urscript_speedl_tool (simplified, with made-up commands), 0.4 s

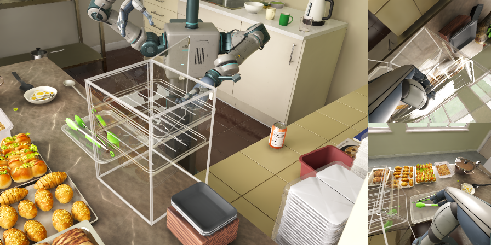R -161 398 1286, 39 82 -41, -92 36 -14, 93, tips 15 -10 122, 21 103 119, 4 105 123, -13 105 119, -28 101 98. L 23 548 1004, -73 -21 -65, 17 -98 12, 0, tips 16 -43 121, 21 -55 120, 6 -56 123, -13 -58 119, -28 -69 108. Camera 950, 2 53 85, 100 -4 0

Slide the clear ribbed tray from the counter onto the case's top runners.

right: speedl(in_tool([0.000, 0.000, 0.000, 0.00, 0.00, 0.00]), a=5)
right: rq_move(0)
right: set_thumb([0.000, 0.000, 0.000])
right: set_index([0.000, 0.000, 0.000])
right: set_middle([0.000, 0.000, 0.000])
right: set_ring([0.000, 0.000, 0.000])
right: set_little([0.000, 0.000, 0.000])
left: speedl(in_tool([0.004, -0.019, 0.064, 0.00, 0.00, 0.00]), a=5)
left: rq_move(255)
left: set_thumb([0.000, 0.000, 0.000])
left: set_index([0.000, 0.000, 0.000])
left: set_middle([0.000, 0.000, 0.000])
left: set_ring([0.000, 0.000, 0.000])
left: set_little([0.000, 0.000, 0.000])
